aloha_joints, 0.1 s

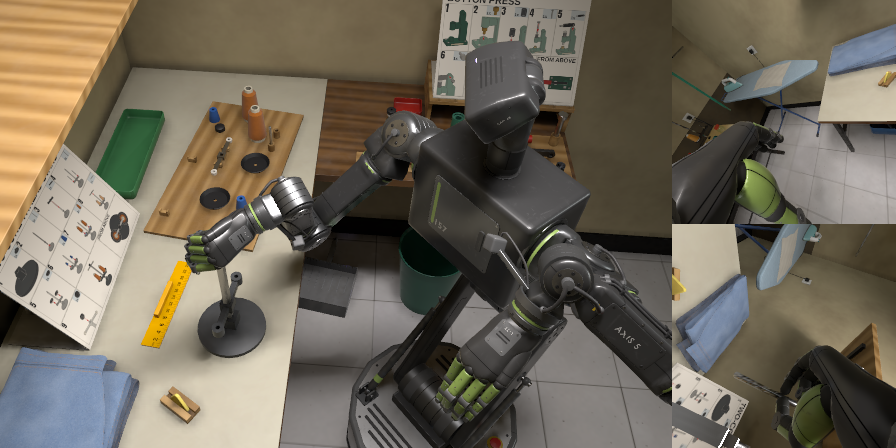R joints 39 16 -15 126 -6 -95 -51, 542 -272 361, 56 -73 -39, 79 61 -1, 0, tips 17 35 107, 19 53 108, 7 44 67, -10 42 60, -22 41 55. L joints 124 70 -74 129 98 -101 60, 342 258 447, 0 -1 -100, -100 0 0, 96, tips 15 12 123, 21 -106 124, 4 -106 125, -13 -107 122, -28 -104 102. Torso joints 467. Base. Camera 793 489 1311, -41 -52 -75, -80 60 2
[2.171, 1.225, -1.298, 2.255, 1.710, -1.754, 1.045, 1.00, 0.015, 0.012, 0.123, 0.021, -0.106, 0.124, 0.004, -0.106, 0.125, -0.013, -0.107, 0.122, -0.028, -0.104, 0.102, 0.677, 0.288, -0.259, 2.201, -0.111, -1.658, -0.893, 0.00, 0.017, 0.035, 0.107, 0.019, 0.053, 0.108, 0.007, 0.044, 0.067, -0.010, 0.042, 0.060, -0.022, 0.041, 0.055, 0.467, 0.000, 0.000, 0.000]

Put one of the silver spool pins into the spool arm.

[2.171, 1.225, -1.298, 2.255, 1.711, -1.755, 1.046, 1.00, 0.015, 0.012, 0.123, 0.021, -0.106, 0.124, 0.004, -0.106, 0.125, -0.013, -0.107, 0.122, -0.028, -0.104, 0.102, 0.574, 0.267, -0.331, 2.194, -0.189, -1.562, -0.834, 0.00, 0.017, 0.038, 0.105, 0.020, 0.050, 0.106, 0.007, 0.044, 0.068, -0.010, 0.042, 0.060, -0.021, 0.041, 0.054, 0.467, 0.000, 0.000, 0.000]
